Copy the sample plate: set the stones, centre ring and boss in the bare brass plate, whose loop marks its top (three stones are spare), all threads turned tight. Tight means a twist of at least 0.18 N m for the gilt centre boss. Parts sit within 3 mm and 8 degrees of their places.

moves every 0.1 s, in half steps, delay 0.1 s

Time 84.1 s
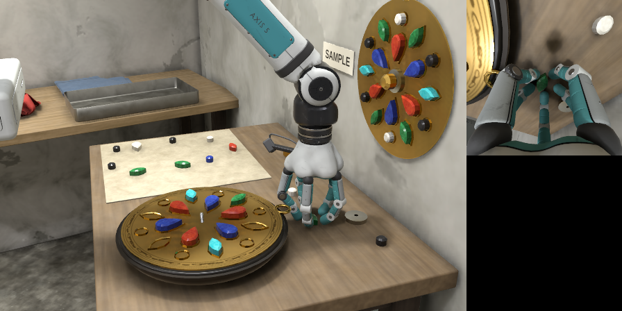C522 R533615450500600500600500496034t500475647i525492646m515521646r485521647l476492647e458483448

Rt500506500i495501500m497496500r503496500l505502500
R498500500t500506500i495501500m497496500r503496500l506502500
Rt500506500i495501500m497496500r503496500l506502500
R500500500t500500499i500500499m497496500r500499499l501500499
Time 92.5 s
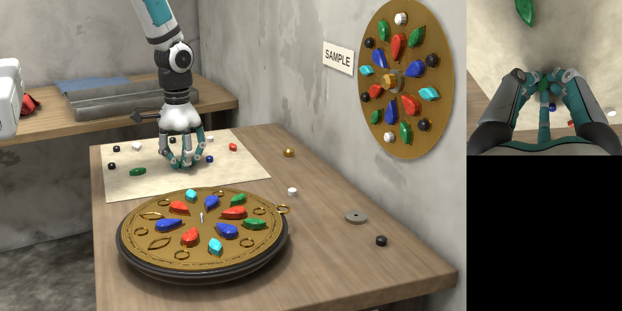C522 R465614517500600500571500570024t500481648i520494648m511515647r488517648l481494648e428461487

R500490500m497496500
R498476494t500501499m497496500
R501460476t500505498i496501499m498497498r502496499l504501499
R503450452500502500500t500508496i492502496m496494495r504493497l508503496
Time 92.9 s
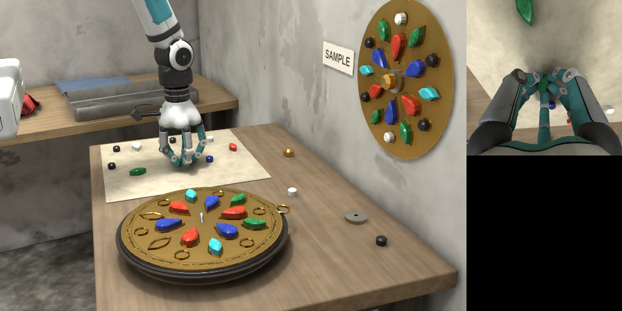C522 R465612517500600500571500570021t500481648i521494647m509512648r487518647l481494647e427459486

R506450420
R506456394500502500500i493501497
R505464380500504500500t500506497i494500497
R499470378
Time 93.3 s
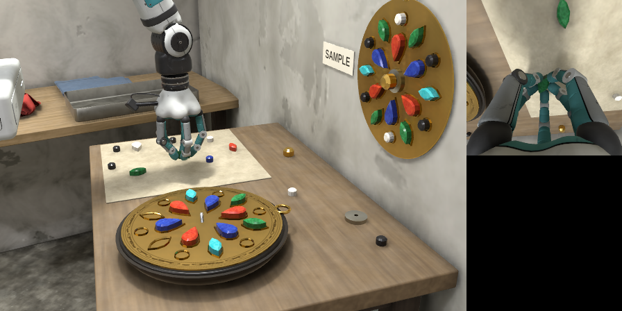C522 R466601501500600500572499569019t500483647i519495646m508512646r488517646l482494646e424450474

R495476378498502500500
R491480376498502500500
R487486376498504500500
R483492376
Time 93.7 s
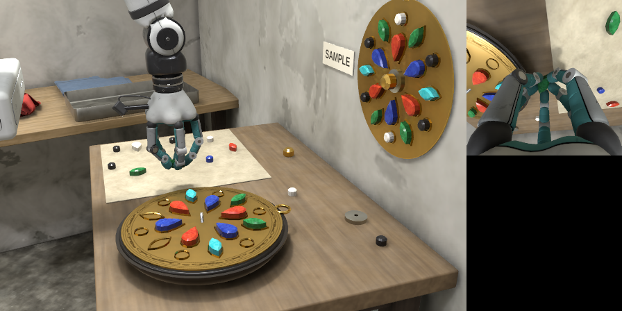C522 R466596477500600501573499568019t500483647i519495646m508512646r488517646l482494646e420443459

R481500380498502500500
R477508387498504502500
R478518409i494499498l507504497
R483526434498502500500
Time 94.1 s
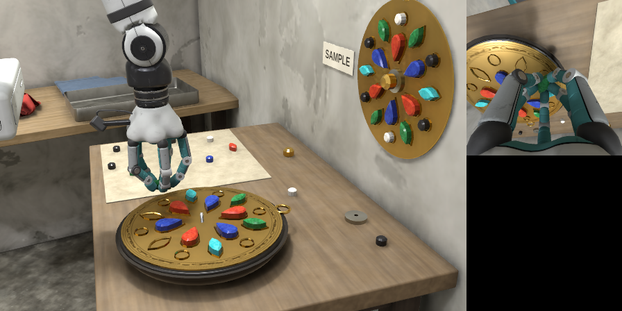C522 R462596448500600501575500566019t500483647i519495646m508512646r488517646l482494646e418441446

R491526464
R494522486
R498512496
R498502498
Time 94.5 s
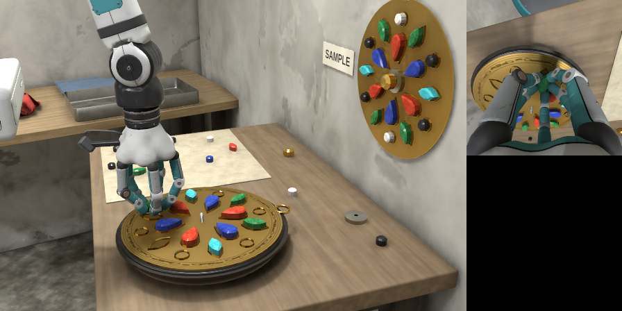C522 R460601438500600500576500565019t500483647i519495646m509512646r488517646l482494647e423444441

hold
hold
R498500498498496498500
R496502498498492498500
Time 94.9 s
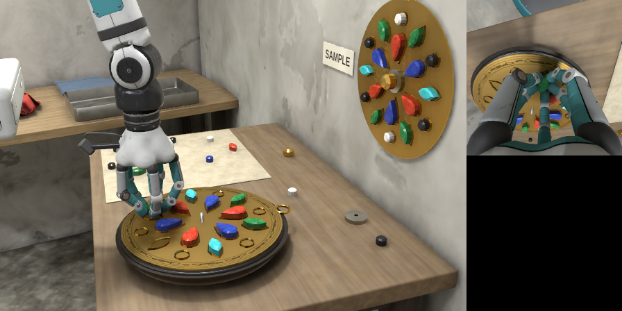C522 R460602438500600500576500565019t500483647i519495646m509512646r488517646l482494647e423444441

R496504500
R498506500t500504498i495499498m497496498r502495498l505502497
R500504498t500502499i498500499m499499499r501498499l502501499
R500502498t500499500i501500500m500501500r500501500l499500500
